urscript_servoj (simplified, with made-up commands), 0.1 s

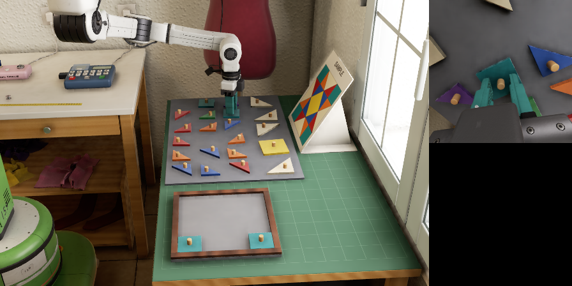R joints -75 70 97 76 -71 -79 17, 775 276 769, 0 0 -100, -36 -93 0, 29. Torso joints 400. Base. Camera 652 -1467 1652, 3 86 -51, 100 -5 -3
servoj([-1.3086, 1.2153, 1.6853, 1.3213, -1.2452, -1.3763, 0.3024])
rq_move(175)
set_torso([0.400])
set_base([0.000, 0.000, 0.0000])

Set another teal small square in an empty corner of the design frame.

servoj([-1.3076, 1.2109, 1.6859, 1.3166, -1.2419, -1.3724, 0.3056])
rq_move(254)
